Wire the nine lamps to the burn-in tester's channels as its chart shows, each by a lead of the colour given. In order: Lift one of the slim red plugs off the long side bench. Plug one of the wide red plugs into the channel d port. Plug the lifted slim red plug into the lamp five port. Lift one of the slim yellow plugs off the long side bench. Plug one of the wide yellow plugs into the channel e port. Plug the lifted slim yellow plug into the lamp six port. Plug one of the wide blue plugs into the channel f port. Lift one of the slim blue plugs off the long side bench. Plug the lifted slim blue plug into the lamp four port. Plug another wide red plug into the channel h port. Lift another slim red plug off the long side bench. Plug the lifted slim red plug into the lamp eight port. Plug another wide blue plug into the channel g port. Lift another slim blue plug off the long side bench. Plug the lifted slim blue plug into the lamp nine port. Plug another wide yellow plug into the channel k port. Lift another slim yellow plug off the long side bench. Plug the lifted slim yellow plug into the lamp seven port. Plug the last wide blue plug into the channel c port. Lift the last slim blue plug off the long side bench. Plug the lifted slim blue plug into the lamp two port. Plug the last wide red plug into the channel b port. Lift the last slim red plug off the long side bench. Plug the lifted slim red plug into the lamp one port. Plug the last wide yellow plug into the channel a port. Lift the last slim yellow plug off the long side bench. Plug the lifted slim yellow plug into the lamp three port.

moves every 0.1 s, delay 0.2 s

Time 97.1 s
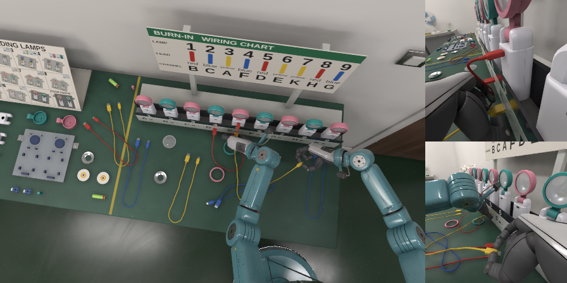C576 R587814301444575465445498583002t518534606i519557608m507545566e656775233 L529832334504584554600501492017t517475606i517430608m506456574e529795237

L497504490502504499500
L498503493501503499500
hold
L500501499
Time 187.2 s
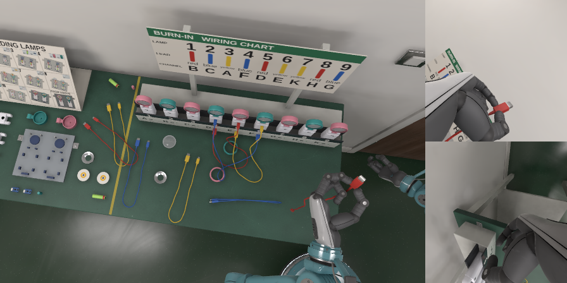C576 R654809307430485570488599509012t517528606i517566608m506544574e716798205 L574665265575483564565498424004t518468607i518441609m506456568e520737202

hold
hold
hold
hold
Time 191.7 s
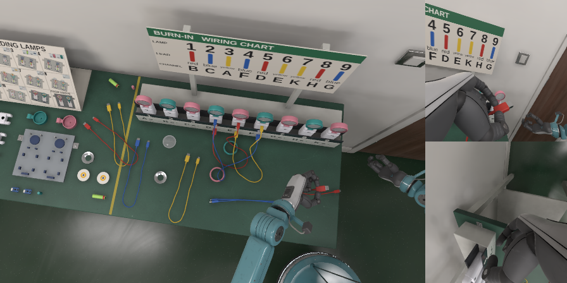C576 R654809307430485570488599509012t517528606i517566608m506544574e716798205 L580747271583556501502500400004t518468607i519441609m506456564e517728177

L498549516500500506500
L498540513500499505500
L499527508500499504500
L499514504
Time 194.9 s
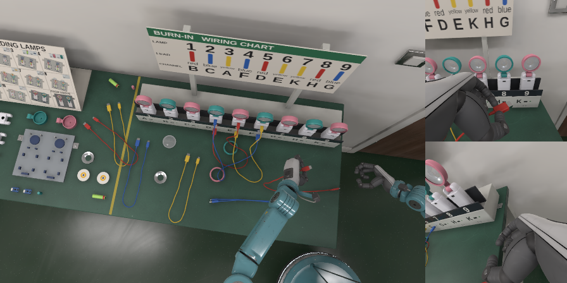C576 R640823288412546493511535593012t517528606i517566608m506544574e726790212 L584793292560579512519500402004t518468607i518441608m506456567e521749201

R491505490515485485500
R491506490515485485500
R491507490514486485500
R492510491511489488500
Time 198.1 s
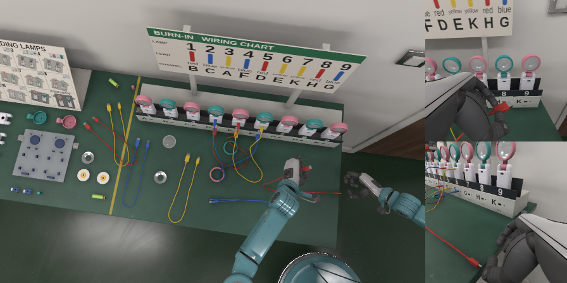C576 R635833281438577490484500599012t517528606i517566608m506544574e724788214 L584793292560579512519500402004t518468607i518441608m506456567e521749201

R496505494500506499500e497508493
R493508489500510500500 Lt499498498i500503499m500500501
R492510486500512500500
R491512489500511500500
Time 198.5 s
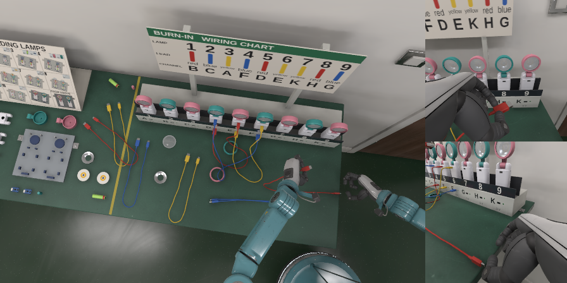C576 R633835278437578495492500600012t517528606i517566608m506544574e722792211 L584792292560579512519500402004t518468607i518441608m506456567e521749201

R489512493500508500500
R490512496500505500500
R492509498
R496506500
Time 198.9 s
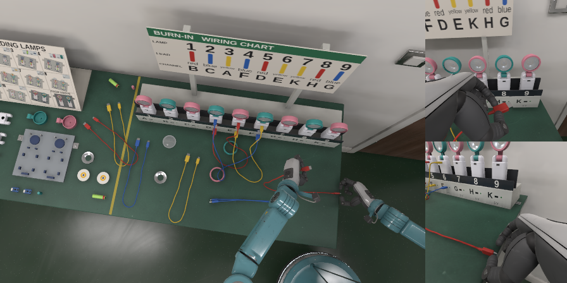C576 R630839275437578502504500600012t517528606i517566608m506544574e718798205 L584793292560579512519500402004t518467606i518440609m506456568e521749201

R497504500
hold
Rt500500501
Rt500502501i500498501
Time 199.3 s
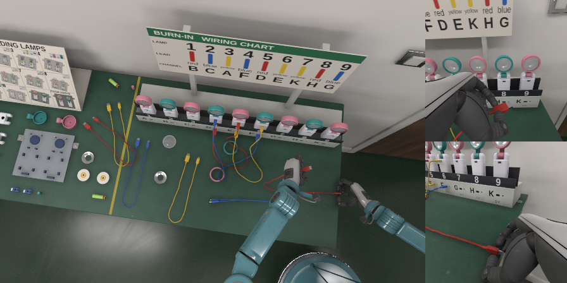C576 R628840275437578503505500600012t517528606i517566607m506544574e715799204 L584792292560579512519500402004t518467606i518440609m506456568e521749201

Rt500504501i500495501
Rt500504500
Rt500504500i501495500
Ri501495500
Ri501495500
Rt499502500i500495500
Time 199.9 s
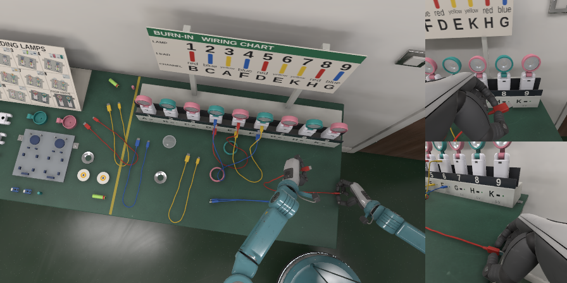C576 R628840276437578503505500600005t518533606i518561608m507544574e715799204 L584793292560579512519500402004t518467606i518440609m506456568e521749201

Rt499503500i500495500
Ri500495500
R501504500t499501500i500498500
Rt500500499i501499499m500500499
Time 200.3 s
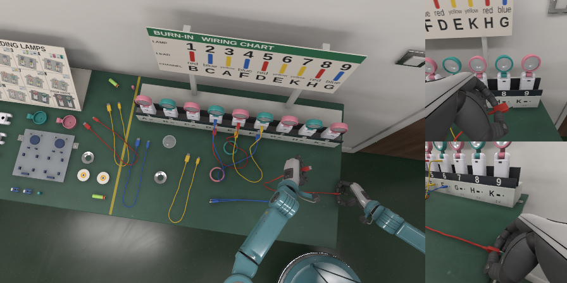C576 R628841275437578503505500600000t518535606i519555608m507544574e715799204 L584792292560579512519500402004t518467606i518440609m506456568e521749201

Rt500503498i501497498m500500497
hold
R501501499t499504499i500497499m500500497
R501497499m500500497
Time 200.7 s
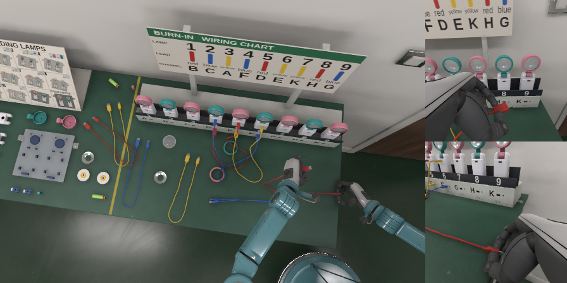C576 R628841275437578503505500600000t519535606i519554607m507544573e714799204 L584792292560579512519500402004t518467606i518440609m506456568e521749201

R501488500
R500480500t500502499m500500497
R500479500t500501500i500498499m500500497e506493507
R500483500m500500498
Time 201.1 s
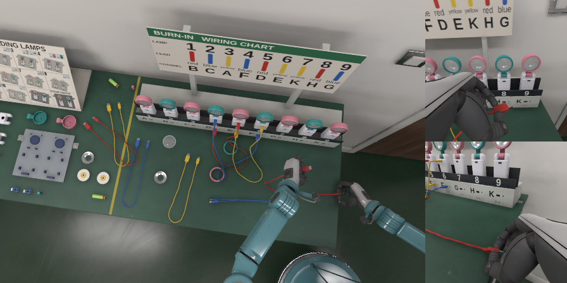C576 R628837275437578503505500600000t518536606i519554608m507544569e716798205 L584793292560579512519500402004t518467606i518440609m506456568e521749201

R500490500
Rm500500501
hold
hold
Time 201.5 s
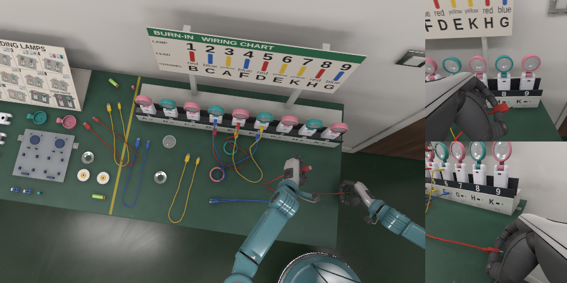C576 R628832275437578503505500600000t518535606i519554608m507544567e717797207 L584792292560579512519500402004t518467606i518440609m506456568e521749201

R502495502503499501500 L501504501500497500500
R505489505507499501500 L502508503500493501500
R511480510513499502500 L503515505499487502500
R515472513518498503500 L505521507499481502500
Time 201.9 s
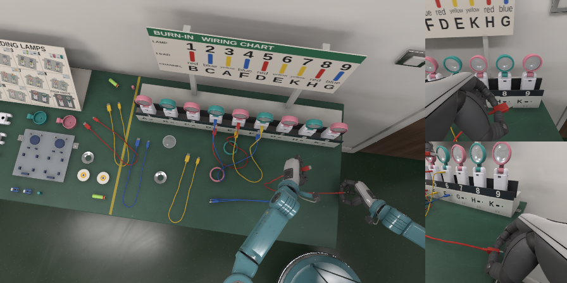C576 R629830276437577505504497600000t517535606i519554608m507544568e718797207 L584794293560579514522500402004t518467606i518440609m506456568e521749201

R518468516521497503500 L507525509500477502500
R520468518523497503500 L507527511501475503500i501505498
R520471518524498504500 L507528511500474503500m500500499
R520474518524498504500t501503499i501497499 L507528511500474503500t500498499m500500498
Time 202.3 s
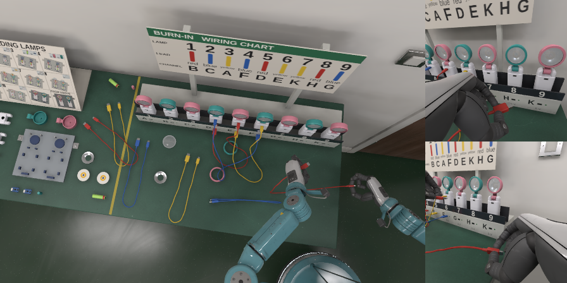C576 R636816284433570526501466594000t517535606i519554608m507544568e726797204 L587804297549581531553501415004t518467606i518440609m506456568e526761208

R519478517523498503500t501503498i501497498m500500499 L507528511500474503500t501497498i501506497m500500497
R517482516521498503500i501496498m500500498 L507529511499474503500e537534524
R512488511515498503500t501504498 L507529511499474503500m500499498e541531524
R507493507509499502500m500501498 L508528511500475504500m500499498e544528522
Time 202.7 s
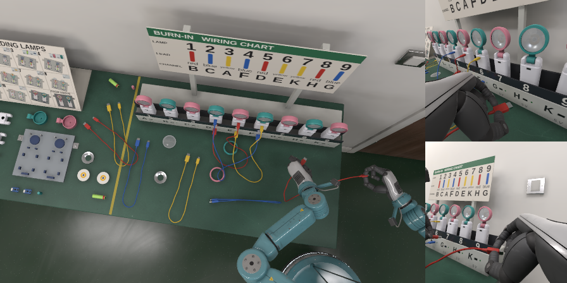C576 R644806292429555545500437578000t518536606i519554608m507544567e728800199 L589816303532583546580503441004t518467606i518441609m506456565e539776217

R504497504505500501500t500503499m500501498 L508527512499477503500e544523520
Rt500502500i500498499m500500499 L507524514499481503500
Rm500500501 L506519516500488502500
Rm500499502 L505514517500493501500
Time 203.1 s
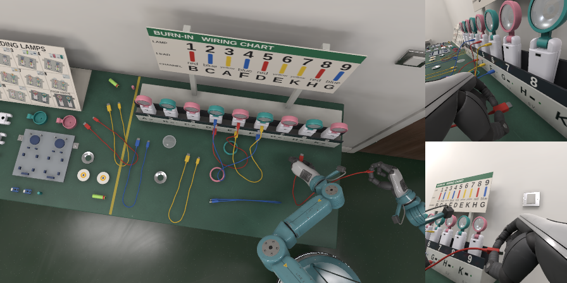C576 R646803294428549549501430572000t518535606i519554608m507545564e726802198 L591827308512584553595506470005t518467606i518441609m506455563e557786225

Rt501502499m500500503 L503508514
L501504508
L500502504
Lt499499499i501504498m500500501
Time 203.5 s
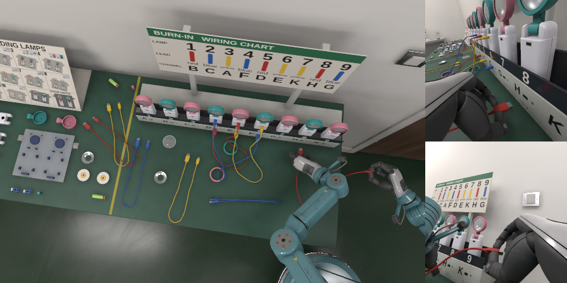C576 R646803294428549549501430572000t518535606i519554608m507544567e726802198 L592832314507584554597507476005t518467606i518441609m506455563e565788229

Lm500501502
Lm500501503
Lm500501503
hold
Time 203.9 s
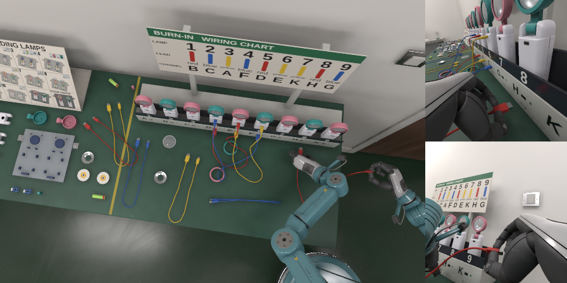C576 R646803294428549549501430572000t518535606i519554608m507544568e726802198 L592832314508584554597507476004t518467606i518441609m506456565e565788229

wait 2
L501500503501499500500t501497499i501506497m500500501
L501500506502499499500t501493497i502509495m500500499
L502499510504498497500t501491496i502511494m500499498
L503499513505497496500m500500497
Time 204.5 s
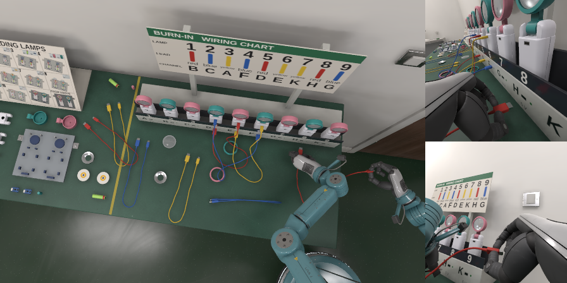C576 R646803294428549549501430572000t518535606i519554608m507544568e726802198 L593832315507583555597507477004t518467606i518441609m506456568e566788229

L503499512504497497500m500500497
L502500508503498498500m500499498
L501500504502499499500
hold
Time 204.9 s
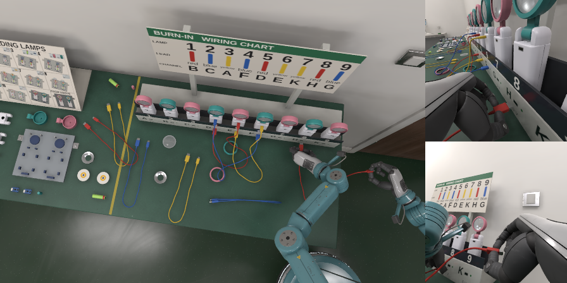C576 R646803294428549549501430572000t518535606i519554608m507544568e726802198 L594831320509580560598503481004t518467607i519441609m506456564e569788230

hold
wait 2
L499500500499501499500
L499500500498502499500
L500500501
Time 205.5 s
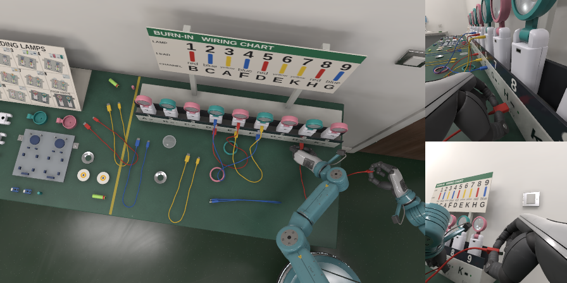C576 R646803294428549549501430572000t518535606i519554608m507544568e726802198 L594831321509579560598503481005t518467607i519441609m506455563e569788230

L501500502
L501500502
L500500502
L500500503
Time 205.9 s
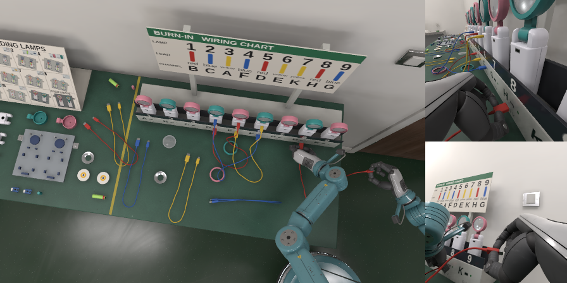C576 R646803294428549549501430572000t518535606i519554608m507544568e726802198 L594831321511580559598502480005t518467607i519441609m506455563e569787231

L500499503
R500500500 L501499504t501488494i502513493m500500499
L501500504t502486493i503515491
Lt503484492i504517490
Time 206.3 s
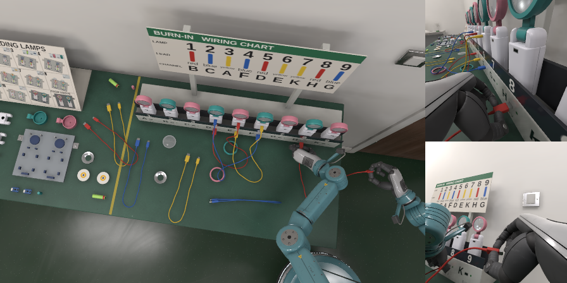C576 R646803294428549549501430572000t518535606i519554608m507544568e726802198 L594831322511580559598502480004t518467606i519441609m506455563e570787231

Lt503483490i504518488
Lt503481489i504520487
Lt504480488i505521486
L501499503t503480488
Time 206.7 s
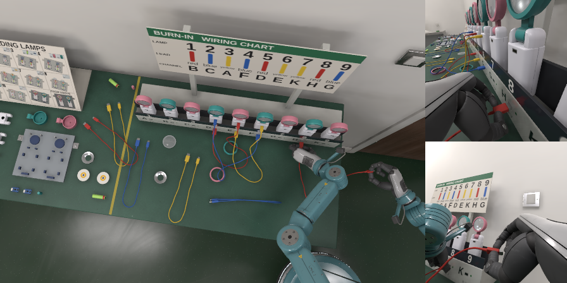C576 R646803294428549549501430572000t518535606i519554608m507544568e726802198 L594831322511580559598502480004t517467606i518441609m506455563e570787231

L502499504498499500500
L502498504497498501500
L502499505
L502500505
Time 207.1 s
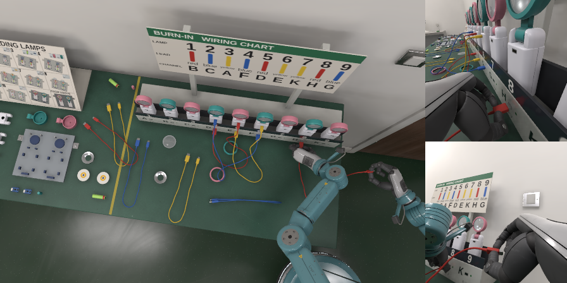C576 R646803294428549549501430572000t518535606i519554608m507544568e726802198 L594831322510581558598502481004t517467606i518441609m506455563e571787232

L502499505
L502499505
hold
hold
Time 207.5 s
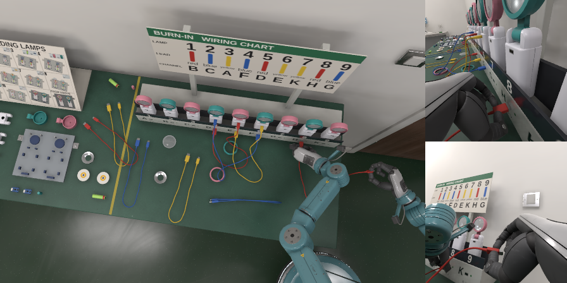C576 R646803293428549549501430572000t518535606i519554608m507544568e726802198 L594831323508582557598502482004t517467606i518441609m506455563e572786233

hold
L503499505499498500500
L504499505498496500500
L504499506499497500500
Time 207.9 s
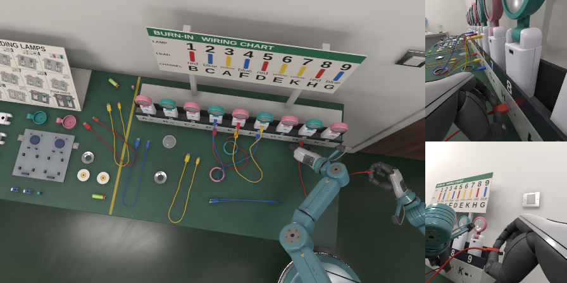C576 R646803293428549549501430572000t518535606i519554608m507544568e726802198 L594831323508582556599502483004t516467606i518441609m506455563e573786233

L504499507
L503499507500500500500
L503499507
hold
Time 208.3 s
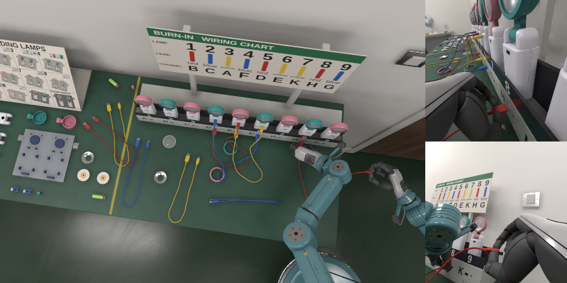C576 R646803293428549549501430572000t518535606i519554608m507544568e726802198 L594831324505583555599502486004t516467606i518440609m506455563e576786234

hold
L503499504
hold
Lt505480489i505521485
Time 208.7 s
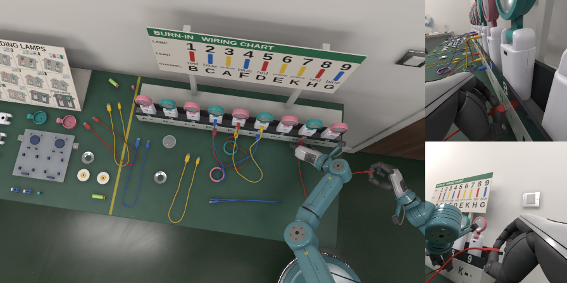C576 R646803294428549549501430572000t518535606i519554608m507544568e726802198 L594831324505583555599502486004t516467606i518441609m506455563e576785234

hold
hold
L502500502
L501500501t504485492i504517489
Lt501495498i501506497
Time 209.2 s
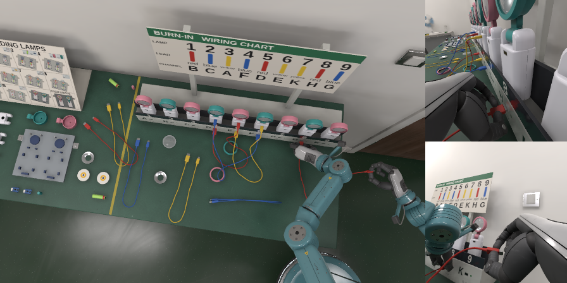C576 R646803294428549549501430572000t518535606i519554608m507544568e726802198 L594831324506583555599502486004t516467606i518441609m506455563e576786234

Lt499500500i500499500
Lt500501500
Lt500503501i500498500
Lt500504501i500497500
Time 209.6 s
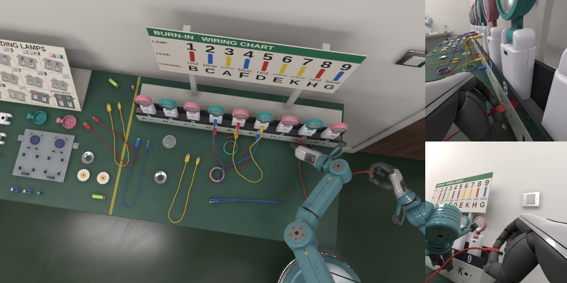C576 R646803294428549549501430572000t518535606i519554608m507544568e726802198 L594831324506583555599502486004t516467606i518440609m506455563e576786234

L500500500t500506500i499493499m500501502
Lt500506499i499491499m500501505
Li499494499m500500506
Li500498499m500500506
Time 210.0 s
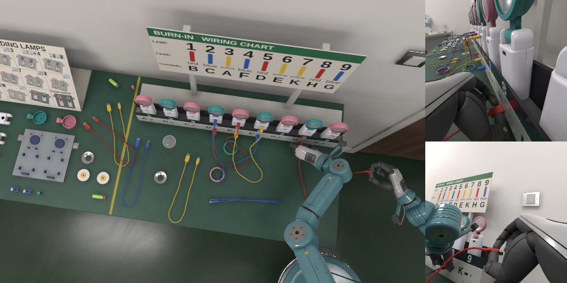C576 R646803294428549549501430572000t518535606i519554608m507544568e726802198 L594831324506583555599502486012t516472607i517434609m506455564e576785234

Lm500500506
L499501497m500501505
L498502494500500499500t501500500e492500498
L498504492500501499500
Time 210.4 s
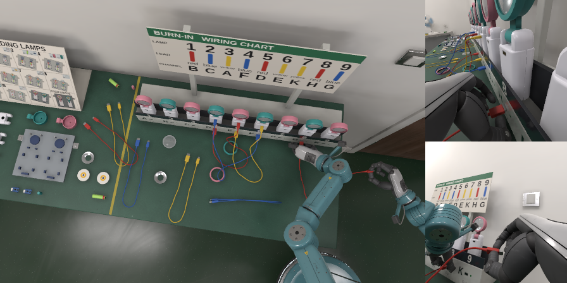C576 R646803294428549549501430572000t518535606i519554608m507544568e726802198 L594831324506583555599502486017t516476606i517431608m506456571e576785234

L497505490500501499500m500500501
L498504490500501499500
L498502493
L499502497500500499500
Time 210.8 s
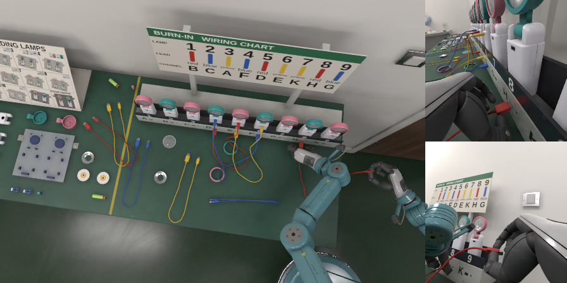C576 R646803294428549549501430572000t518535606i519554608m507544568e726802198 L593833320508583555599501485017t517476606i517431608m506457574e571787232

hold
hold
hold
hold
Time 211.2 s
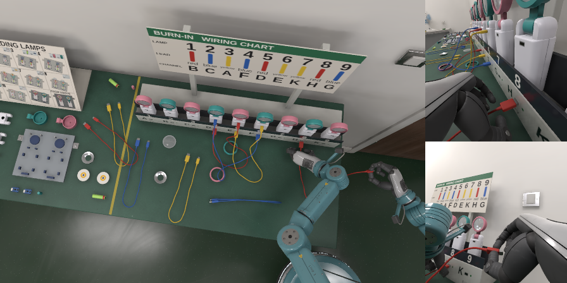C576 R646803294428549549501430572000t518535606i519554608m507544568e726802198 L593833319508583556599500485017t517476606i517431608m506456574e570787231

L501499500
L502499499t500497500i500503500
Lt500495500i500505500
hold
Li500505500
Lt500498500i500505500
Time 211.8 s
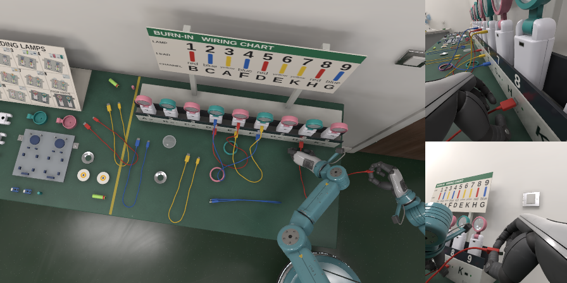C576 R646803294428549549501430572000t518535606i519554608m507544568e726802198 L593833319508583556599500485012t517472606i517434608m506457574e570787231

Li500505500
Lt500498500i500505500
Lt500497500i500505500
Lt501496500i501505500
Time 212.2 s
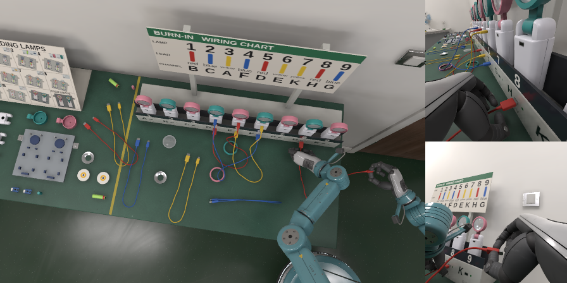C576 R646803294428549549501430572000t518535606i519554608m507544568e726802198 L593833319508583556599500485006t517469606i518440608m506457574e570787231

Li501505500
Lt500496500i501505500
Li501504500
Lt500497500i500503499
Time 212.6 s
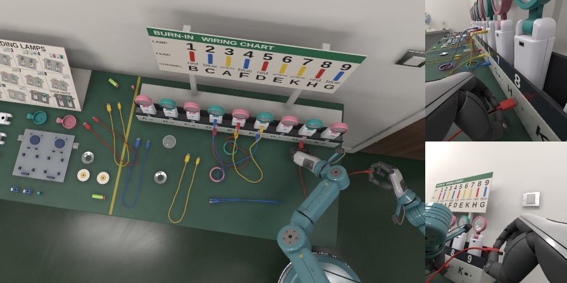C576 R646803294428549549501430572000t518535606i519554608m507544568e726802198 L593833319508583556599500485000t518466606i519446608m506456574e570787231

Lt500498499i500503498
Lt501493496i501508495m500500497
Lt502488492i503513491
Lt502487492i503514491m500500497
L500499501m500500497
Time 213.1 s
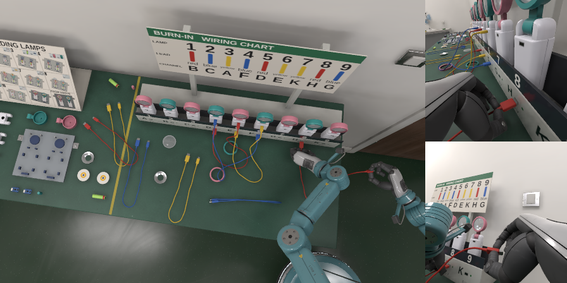C576 R646803294428549549501430572000t518535606i519554608m507544568e726802198 L593833319508583556599500485000t518463606i519448608m507456573e570787231

L500498502m500500497
L501498502m500500497
L501499503m500500497
L501500504
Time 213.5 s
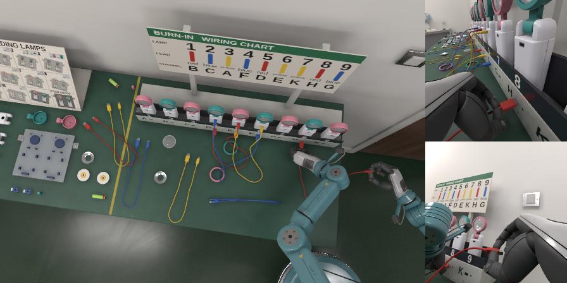C576 R646803294428549549501430572000t518535606i519554608m507544568e726802198 L593833319508583555599500485000t518463605i519449607m507456569e570787231

L501500505m500500497
hold
Lm500500497
hold
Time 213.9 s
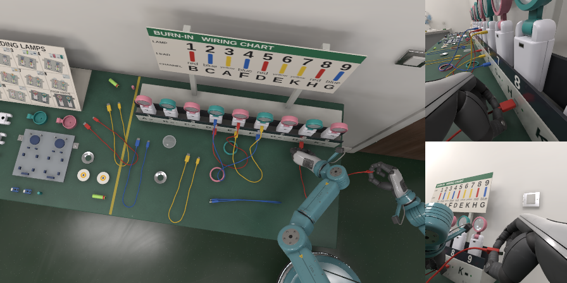C576 R646803293428549549501430572000t518535606i519554608m507544568e726802198 L593833319508583555599500485000t518463605i519449607m507456566e571787232

hold
Lm500499499
hold
L502499505500501500500
L502499505499502500500
L501499506
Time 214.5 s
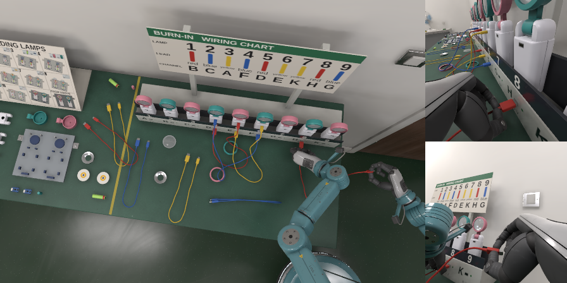C576 R646803293428549549501430572000t518535606i519554608m507544568e726802198 L593833319508583555599500485000t518463605i519449607m507455563e571787232

L502499507
L502499507
hold
L502499504
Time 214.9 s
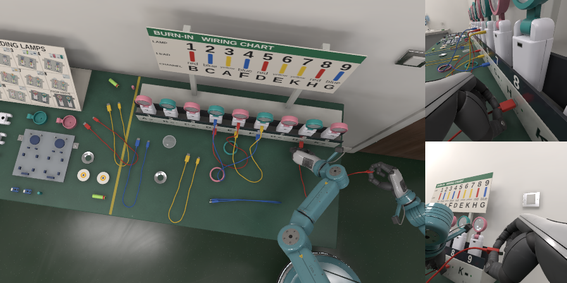C576 R646803294428549549501430572000t518535606i519554608m507544568e726802198 L593833320509583555599500484000t518463605i519449607m507455563e571787232

hold
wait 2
L501500502
L501500501t502488494i503512492
Lt501493497i501505495m500500502
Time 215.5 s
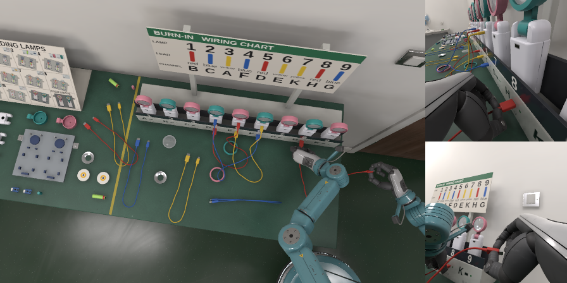C576 R646803294428549549501430572000t518535606i519554608m507544568e726802198 L593833321509583555599500484000t518463605i519449607m507455563e571787232

Lt500504500i499492499m500501507
Lt500511502i498483501
L500500501t500512502i498483501m499501508
Lt500511502i498486501
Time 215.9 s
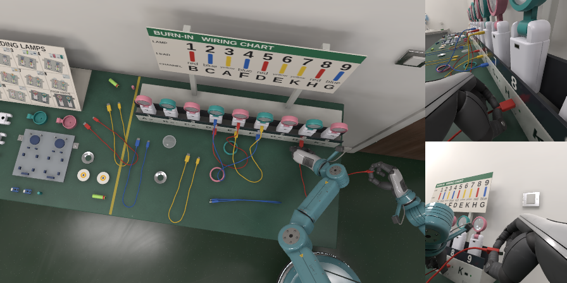C576 R646803294428549549501430572000t518535606i519554608m507544568e726802198 L593833321509583555599500483002t517466605i518442606m507456568e571787232

Lt500505500i500496500m500500504
Lt500501499
Li500502500
hold
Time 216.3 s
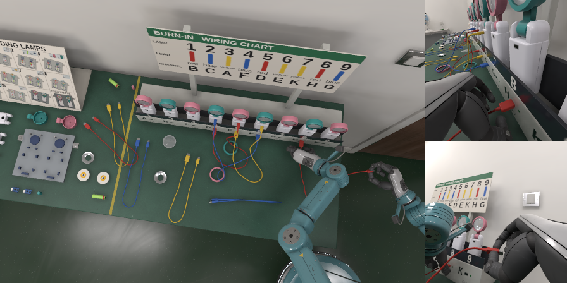C576 R646803294428549549501430572000t518535606i519554608m507544568e726802198 L593833321509583555599500483017t517476607i517430608m506457574e571787232

hold
L500498498
L500495496
L499488493
L499482489499501499500t500498500i500503500
L503478485498505497500t500496500i501505500
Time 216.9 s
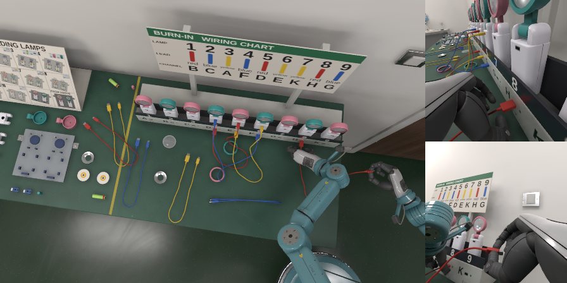C576 R646803294428549549501430572000t518535606i519554608m507544568e726802198 L593832320509583555599500483016t517475606i517431608m507457574e570787232

L508476485497509495500e478492496
L515477487494514491500t500497500
L521479489492518489500t500500499
L523481490492520487500t500501500
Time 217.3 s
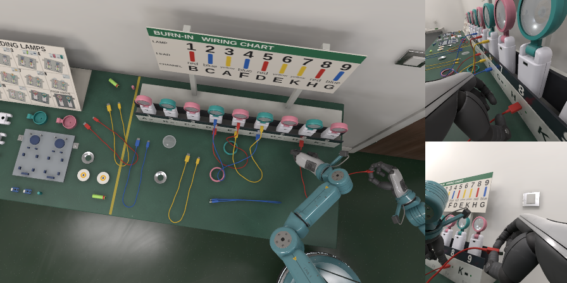C576 R646803294428549549501430572000t518535606i519554608m507544568e726802198 L596822313519584550596494474011t517472606i518436608m507457574e561784230

L524482491492521487500i500501500
L525482492491521487500t500498500i500503499m500500499
L525482492491521487500t500500501i499500500m499500500
L525483492491521487500t500498499i500502499m500500499
